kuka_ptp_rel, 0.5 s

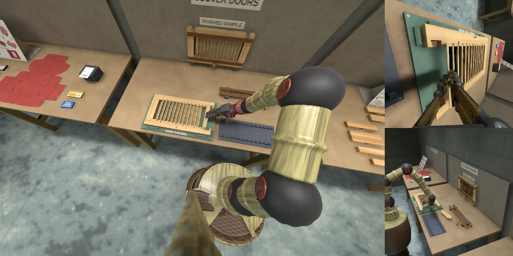R joints 4 5 52 98 68 50 -60, 490 172 67, 5 71 -70, 0 70 71, 5. Torso joints 267. Base. Head 11 66. Camera 36 203 847, 40 8 -91, 19 -98 0

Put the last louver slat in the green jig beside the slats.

PTP_REL {A1 -2.39, A2 3.15, A3 0.34, A4 -2.40, A5 0.41, A6 -0.25, A7 0.55}
GRIP(0.0)
